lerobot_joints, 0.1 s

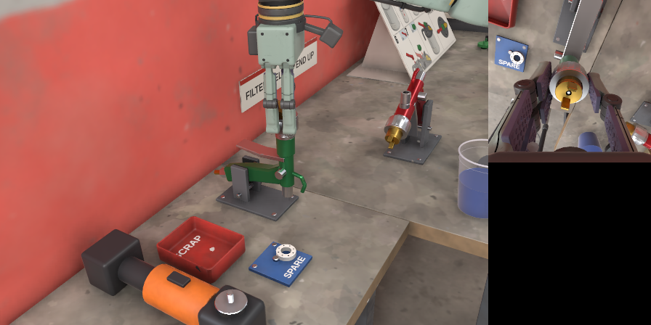R joints 28 105 -75 77 -78 107 -164, 782 122 182, 0 0 -100, 59 -80 0, 40. Torso joints 576. Camera 263 567 498, 71 -49 -50, -61 -79 -8
{"j1.pos": 27.7, "j2.pos": 104.8, "j3.pos": -75.5, "j4.pos": 77.0, "j5.pos": -78.2, "j6.pos": 107.0, "j7.pos": -163.6, "grip.pos": 33, "t1.pos": 575.8}

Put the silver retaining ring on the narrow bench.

{"j1.pos": 27.4, "j2.pos": 105.6, "j3.pos": -75.0, "j4.pos": 76.0, "j5.pos": -77.7, "j6.pos": 107.7, "j7.pos": -163.8, "grip.pos": 28, "t1.pos": 575.9}
